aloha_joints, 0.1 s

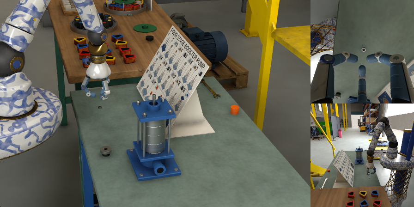R joints -19 35 0 121 0 25 45, 424 129 53, -1 0 -100, 91 -42 -1, 24, tips 0 -20 132, 17 10 133, -17 10 133. Torso joints 570. Base. Camera -295 -1477 958, 46 76 -47, 86 -51 2
[-0.339, 0.611, 0.001, 2.109, -0.003, 0.433, 0.781, 0.17, 0.000, -0.020, 0.132, 0.017, 0.010, 0.133, -0.017, 0.010, 0.133, 0.570, 0.000, 0.000, 0.000]

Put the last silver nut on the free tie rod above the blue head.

[-0.335, 0.652, 0.009, 2.106, -0.002, 0.392, 0.770, 0.17, 0.000, -0.020, 0.132, 0.017, 0.010, 0.133, -0.017, 0.010, 0.133, 0.570, 0.000, 0.000, 0.000]
